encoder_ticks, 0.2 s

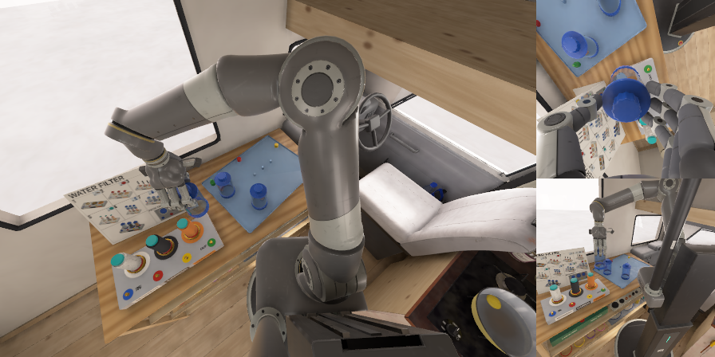R joints -11 28 61 103 -49 77 -129, 329 432 348, 0 -1 -100, -99 -13 0, 78, tips 0 -50 176, 30 41 178, 0 51 178, -30 40 178. Torso joints 841. Base. Camera 10 154 898, 55 -2 -84, -5 -100 0
1926,2367,2739,3220,1492,2927,585,78,0,-50,176,30,41,178,0,51,178,-30,40,178,841,0,0,2048

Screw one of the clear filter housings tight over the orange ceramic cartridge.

1835,2410,2733,3178,1453,2943,572,63,0,-32,173,30,30,176,0,40,177,-30,30,176,841,0,0,2048
